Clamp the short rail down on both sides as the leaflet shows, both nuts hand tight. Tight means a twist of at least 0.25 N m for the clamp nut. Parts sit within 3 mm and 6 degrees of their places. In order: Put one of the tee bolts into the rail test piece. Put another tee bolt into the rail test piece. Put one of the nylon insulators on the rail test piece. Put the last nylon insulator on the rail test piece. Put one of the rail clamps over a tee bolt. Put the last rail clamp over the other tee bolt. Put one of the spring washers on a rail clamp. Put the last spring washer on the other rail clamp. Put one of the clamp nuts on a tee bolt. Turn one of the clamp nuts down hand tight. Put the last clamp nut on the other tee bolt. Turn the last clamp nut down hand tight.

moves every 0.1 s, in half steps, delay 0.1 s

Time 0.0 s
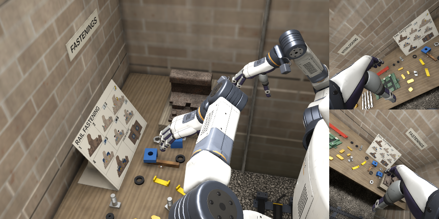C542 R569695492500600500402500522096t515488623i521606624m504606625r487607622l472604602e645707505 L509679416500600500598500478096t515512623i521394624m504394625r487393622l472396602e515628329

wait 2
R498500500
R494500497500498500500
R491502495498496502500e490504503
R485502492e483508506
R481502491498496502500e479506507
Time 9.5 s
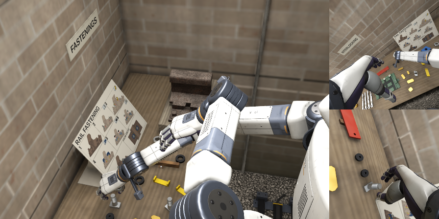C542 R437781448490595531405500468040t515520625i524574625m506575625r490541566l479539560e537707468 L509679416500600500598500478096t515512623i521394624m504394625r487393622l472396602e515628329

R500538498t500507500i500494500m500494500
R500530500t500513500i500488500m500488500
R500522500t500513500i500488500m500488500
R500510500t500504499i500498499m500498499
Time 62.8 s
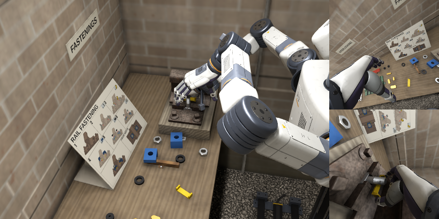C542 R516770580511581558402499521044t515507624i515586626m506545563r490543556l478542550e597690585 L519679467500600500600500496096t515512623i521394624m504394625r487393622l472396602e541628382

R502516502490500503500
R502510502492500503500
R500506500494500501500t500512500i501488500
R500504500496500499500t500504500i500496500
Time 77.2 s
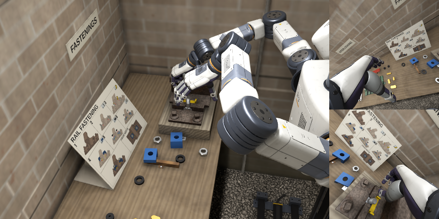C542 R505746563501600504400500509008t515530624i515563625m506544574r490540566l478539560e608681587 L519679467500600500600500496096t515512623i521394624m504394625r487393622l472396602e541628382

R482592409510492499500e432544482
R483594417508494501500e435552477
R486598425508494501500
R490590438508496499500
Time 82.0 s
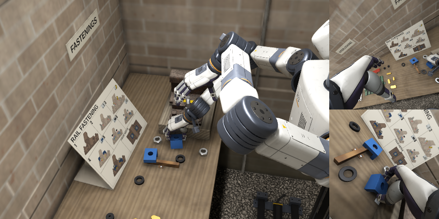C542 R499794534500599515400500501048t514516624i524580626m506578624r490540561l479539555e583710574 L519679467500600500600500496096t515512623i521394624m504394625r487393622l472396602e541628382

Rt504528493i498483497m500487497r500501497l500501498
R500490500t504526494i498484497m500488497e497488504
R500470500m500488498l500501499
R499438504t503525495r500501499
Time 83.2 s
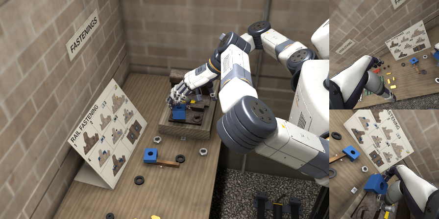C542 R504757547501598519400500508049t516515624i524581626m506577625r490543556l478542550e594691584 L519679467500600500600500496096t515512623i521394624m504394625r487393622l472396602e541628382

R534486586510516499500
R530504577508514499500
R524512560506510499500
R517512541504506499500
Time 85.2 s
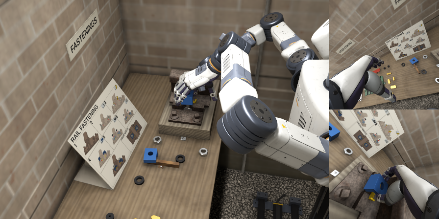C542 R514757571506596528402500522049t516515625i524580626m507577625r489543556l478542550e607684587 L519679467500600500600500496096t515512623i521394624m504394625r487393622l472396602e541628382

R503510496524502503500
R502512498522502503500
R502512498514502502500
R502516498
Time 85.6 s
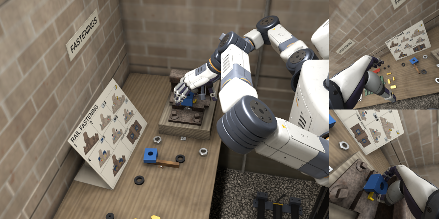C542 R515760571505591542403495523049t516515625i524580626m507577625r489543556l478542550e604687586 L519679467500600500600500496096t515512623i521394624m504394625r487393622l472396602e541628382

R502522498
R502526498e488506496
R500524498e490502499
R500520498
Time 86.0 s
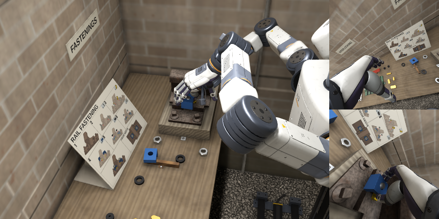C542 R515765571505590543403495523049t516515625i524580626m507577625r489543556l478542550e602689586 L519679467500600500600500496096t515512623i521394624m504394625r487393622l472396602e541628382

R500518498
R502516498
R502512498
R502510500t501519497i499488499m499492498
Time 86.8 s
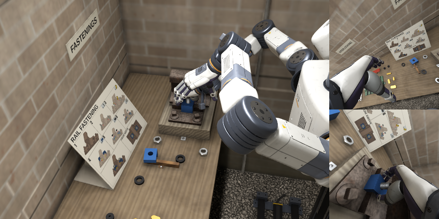C542 R515771572505590543403494523051t516513625i524582626m507578626r489543556l478542550e600691585 L519679467500600500600500496096t515512623i521394624m504394625r487393622l472396602e541628382

R500500498500500498500t500490500i500510500m500509500r500498504l500498504
R500502500t500493500i499505500r500499504l500499503
Ri499500500r500498507l501498505
Rt499500500r500499504l501499503
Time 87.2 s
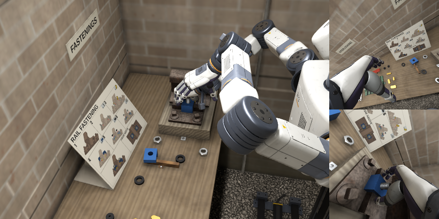C542 R515771571506590543403495523068t516505625i524590626m507587626r490542559l478541554e600691585 L519679467500600500600500496096t515512623i521394624m504394625r487393622l472396602e541628382

Rr500500503
Rr500500502l500500502
Rr500500502
Rr500500502l500500502
Rr500500502
Rl501500501
Rl501500501
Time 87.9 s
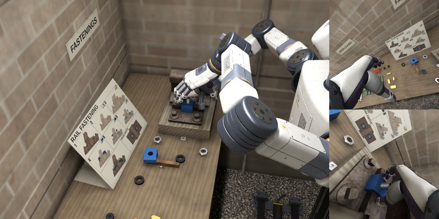C542 R515771571506590543403495523067t515505625i523588626m507587625r490541566l479539559e600691585 L519679467500600500600500496096t515512623i521394624m504394625r487393622l472396602e541628382

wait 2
R500482502
R500460502
R500428500
R500406498
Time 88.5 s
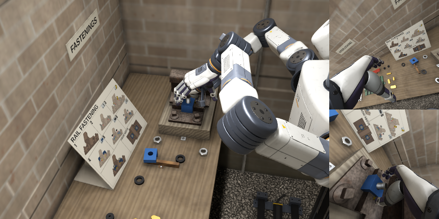C542 R515767572506590543403495523067t515505625i523588626m507587625r490541566l479539559e601690585 L519679467500600500600500496096t515512623i521394624m504394625r487393622l472396602e541628382

R500392500
R500388500
R500396500
R500410500
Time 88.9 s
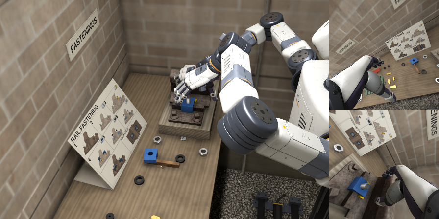C542 R515743571506590543403495523067t515505625i523588626m507587625r490541566l479539559e606683587 L519679467500600500600500496096t515512623i521394624m504394625r487393622l472396602e541628382

R500432500
R500452500
R500474500
hold
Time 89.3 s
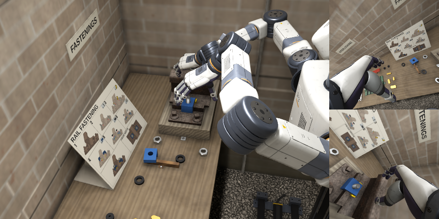C542 R515730571506590543403495523067t515505625i523588626m507587625r490541566l479539559e608680587 L519679467500600500600500496096t515512623i521394624m504394625r487393622l472396602e541628382

hold
R498500502
hold
R500504500 L500504500
R500514500e500512500 L500514500e500514500
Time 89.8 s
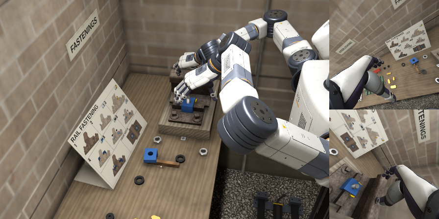C542 R515730572506590543403495523067t515505625i523588626m507587625r490541566l479539559e608680587 L519679467500600500600500496096t515512623i521394624m504394625r487393622l472396602e541628382

R500530500e500530500 L500530500e500532500
R500544500e500544500 L500546500e500544500
R500556500e500546500 L498554502e498548500
R500554500e500544500 L500552500e498548500
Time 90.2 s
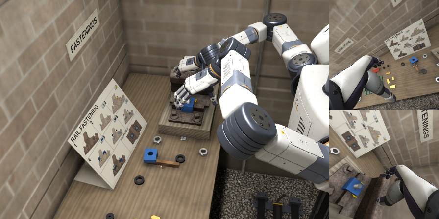C542 R515735571506590543403495523067t515505625i523588626m507587625r490541566l479539559e608686587 L519685467500600500600500496096t515512623i521394624m504394625r487393622l472396602e541634382

R500550500e500546500 L500550500e498548500
R500544500e500546500 L500546500e500546500
R500544500e500546500 L500546500e500544500
R500542500e500544500 L500542500e500542500
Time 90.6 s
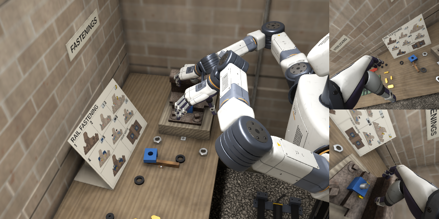C542 R515745571506590543403495523067t515505625i523588626m507587625r490541566l479539559e608695587 L519694467500600500600500496096t515512623i521394624m504394625r487393622l472396602e540643382

R500542500e500542500 L500540500e500542500
R500534500e500540500 L500534500e502540498
R500522500e502534500 L500522500e504532499
hold
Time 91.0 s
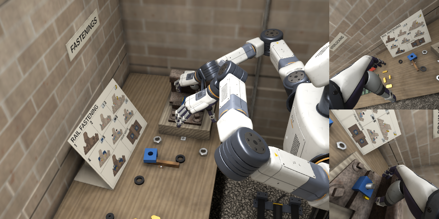C542 R515755571506590543403495523067t515505625i523588626m507587625r490541566l479539559e608704587 L519704467500600500600500496096t515512623i521394624m504394625r487393622l472396602e540652382

hold
hold
hold
hold
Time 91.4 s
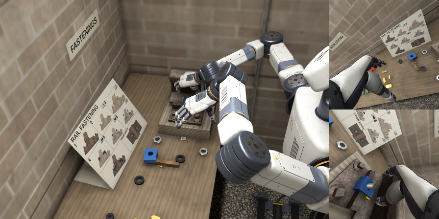C542 R515755571506590543403495523067t515505625i523588626m507587625r490541566l479539559e608706587 L519705467500600500600500496096t515512623i521394624m504394625r487393622l472396602e541654382

R488508484496498501500t500497500i500504500m500504500 L500502500
R473516464490496503500
R454526439482494501500
R441534419475492503500
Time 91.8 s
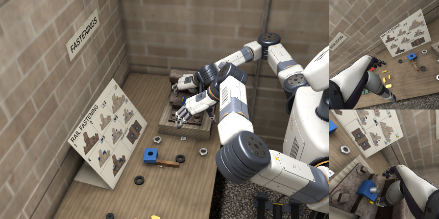C542 R511758567504592539403495522073t515503625i523591626m507591625r490541566l479539559e605707587 L519705467500600500600500496096t515512623i521394624m504394625r487393622l472396602e541654382

R432540408473492502500
R430540407471492502500
R430540407471490504500
R432540408471490504500
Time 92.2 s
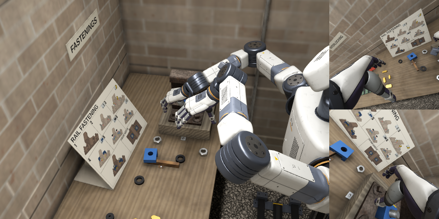C542 R499765550501597523402497517074t515502625i523591626m507591625r490541566l479539559e590715583 L519705467500600500600500496096t515512623i521394624m504394625r487393622l472396602e541654382

R430542405471490502500e432534464
R430542405471490502500e431532458
R432538412473492502500
R437536416474492500500
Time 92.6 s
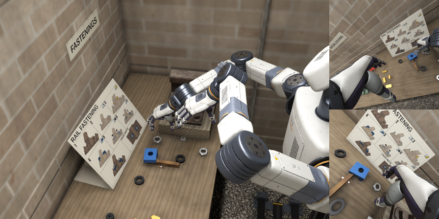C542 R482774527499600500401499510074t515502625i523592626m507591625r490541566l479539559e576722576 L519705467500600500600500496096t515512623i521394624m504394625r487393622l472396602e541654382

R449530432478494501500
R461524448484494500500
R474516466490496501500
R483510477492498501500
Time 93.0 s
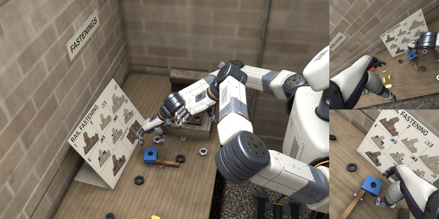C542 R472780514499599486400500505074t515502625i523592626m507591625r490541566l479539559e566728567 L519705467500600500600500496096t515512623i521394624m504394625r487393622l472396602e541654382

R492506487
R495504495
R498502498
hold
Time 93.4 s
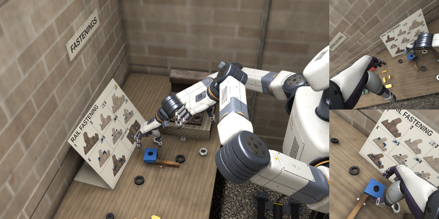C542 R470781511499599483400500505074t515502625i523592626m507591625r490541566l479539559e564730565 L519705467500600500600500496096t515512623i521394624m504394625r487393622l472396602e541654382

hold
R500500500
hold
R500510500
R500530500498500500500
R500546500
R500550500
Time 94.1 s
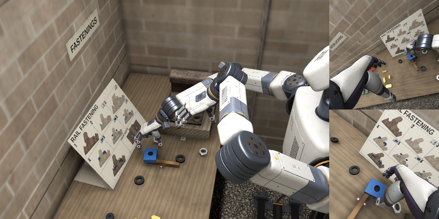C542 R470784511499599483400500505074t515502625i523592626m507591625r490541566l479539559e564731565 L519705467500600500600500496096t515512623i521394624m504394625r487393622l472396602e541654382

R500544500t500509500i500491500m499488500
R502534500
R500520500t500509499i500491499m500488499
R500510500t500509500i500491500m500495500
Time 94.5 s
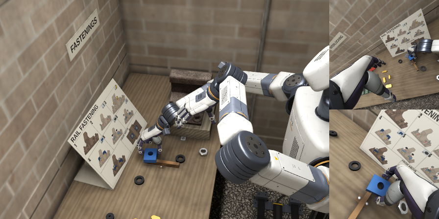C542 R470793511499598482400500505059t515509625i523584626m506582626r490541566l479539559e565735563 L519705467500600500600500496096t515512623i521394624m504394625r487393622l472396602e541654382

Rt500508500i500496500m500501500
Rt500504500m500497500
Rt501516498i499492499m500490498r500500498l500500498
Rt502529493i499485497m500483495r500500497
Rt503533492i499482497m499482495r500500497l501500497
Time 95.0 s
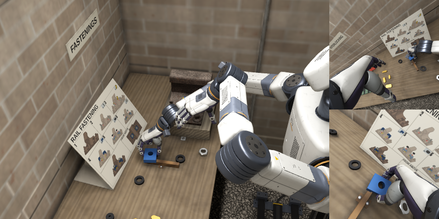C542 R470794511499598482400500505051t515514625i523580626m506580625r490541565l479539558e565735563 L519705467500600500600500496096t515512623i521394624m504394625r487393622l472396602e541654382

Rt503535491i499481497m499480495r500500497
Rr500500497l501501498
Rr500500497l501501498
Rt502533492r500500497l500500498
R500498500t502531492i498483497m500483495l500500498
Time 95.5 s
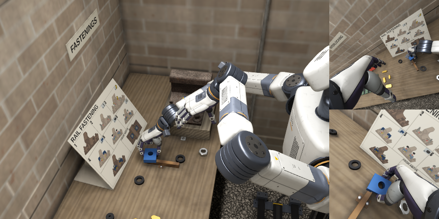C542 R470794511499598482400500505050t515514625i524579626m506579625r490541561l479540555e565735563 L519705467500600500600500496096t515512623i521394624m504394625r487393622l472396602e541654382

R502478500t502529493i498484497r500501497l500500498e499484508
R503452505t502528494i499485498m499484496l500501498
R506412515t502528494r500501498
R512384528t502527494i499486498m499485496r500501498l500501499
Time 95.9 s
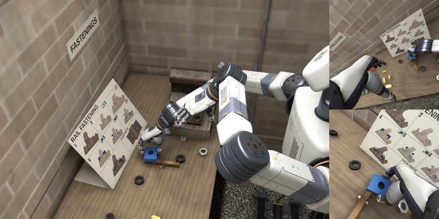C542 R470791511500598483400500505050t515514625i524579626m506579625r490541558l479540552e565733564 L519705467500600500600500496096t515512623i521394624m504394625r487393622l472396602e541654382

R522374543500502502500m500485496l500501499
R530382557t502526495r500501499
R536396572500504500500
R539404580e552446544
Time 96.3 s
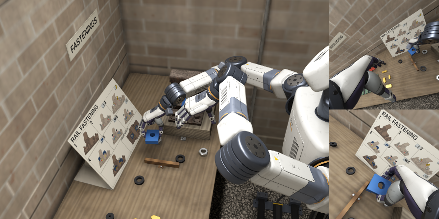C542 R474768520498598483400499506050t515513625i524579626m506579625r490542556l478542551e570724572 L519705467500600500600500496096t515512623i521394624m504394625r487393622l472396602e541654382

R544412589500504500500
R548418591500504500500
R549426596500504500500
R551432598500504498500
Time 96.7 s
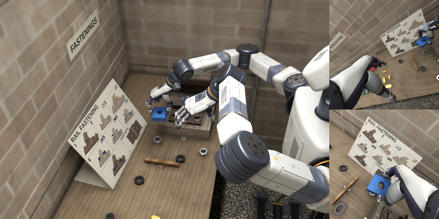C542 R483750537498598483400499509050t515513625i524578626m507579625r490543556l478542551e583714580 L519705467500600500600500496096t515512623i521394624m504394625r487393622l472396602e541654382

R551436600500506498500
R552438602
R552442602500504500500
R554446606500506500500
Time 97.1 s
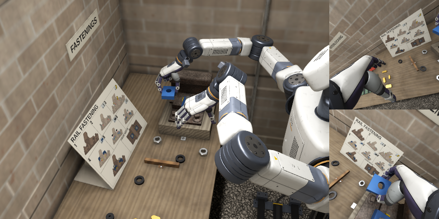C542 R494738558498599483401500512050t515513625i524578626m507579625r490543556l478542551e598708586 L519705467500600500600500496096t515512623i521394624m504394625r487393622l472396602e541654382

R554452606500506500500
R555458609500506500500
R557470609
R557482611500506500500
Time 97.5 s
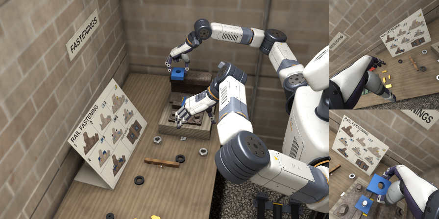C542 R505728580497598483401500516050t515513625i524578626m507579625r490543556l478542551e611703587 L519705467500600500600500496096t515512623i521394624m504394625r487393622l472396602e541654382

R556500607
R551520598500504498500
R543544583500504498500
R535564567502504500500
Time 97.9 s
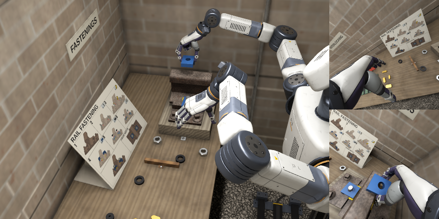C542 R516728600496598483402500519050t515513625i524578626m507578625r490543556l478542551e620699587 L519705467500600500600500496096t515512623i521394624m504394625r487393622l472396602e541654382

R527582550502504500500
R521592535e514504500
R513586520
R505564509
